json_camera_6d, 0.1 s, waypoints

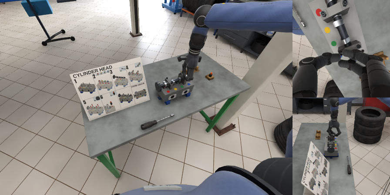R 265 -131 853, 1 65 76, 2 -76 65, 0, tips 0 -13 160, 15 12 161, -15 2 157. Base. Head -12 49. Camera 1540, 0 -65 -76
{"arm": {"position": [0.265, -0.131, 0.853], "rotation": [-1.000, -0.012, 0.024, 0.025, -0.758, 0.652], "gripper": 0.000, "thumb": [0.000, -0.013, 0.160], "index": [0.015, 0.012, 0.161], "middle": [-0.015, 0.002, 0.157]}, "base": [0.000, 0.000, 0.000], "head": [-0.209, 0.855]}

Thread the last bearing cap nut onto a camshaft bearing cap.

{"arm": {"position": [0.263, -0.132, 0.854], "rotation": [-0.961, 0.215, -0.174, -0.276, -0.727, 0.629], "gripper": 0.002, "thumb": [0.000, -0.016, 0.160], "index": [0.015, 0.014, 0.161], "middle": [-0.015, 0.005, 0.157]}, "base": [0.000, 0.000, 0.000], "head": [-0.201, 0.855]}
